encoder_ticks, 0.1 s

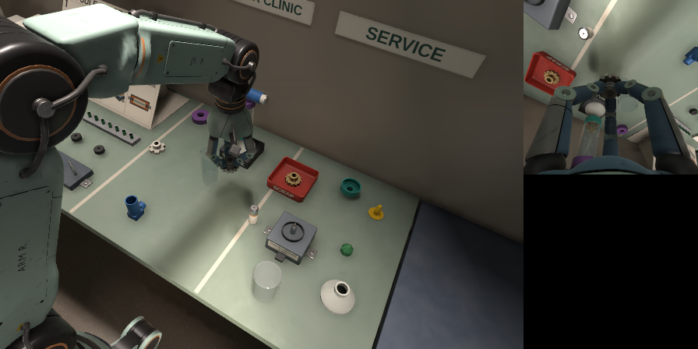R joints -3 7 97 0 65 -104, 445 27 974, 0 1 -100, -30 96 1, 16, tips 0 -17 146, 13 7 146, -14 8 145. Torso joints 148. Base. Camera 40 -324 1526, 56 36 -75, 61 -79 8
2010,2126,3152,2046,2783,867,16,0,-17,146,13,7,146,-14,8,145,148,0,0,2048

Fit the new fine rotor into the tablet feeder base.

2088,2123,3155,2057,2781,815,2,0,-8,142,1,0,139,-3,2,140,148,0,0,2048
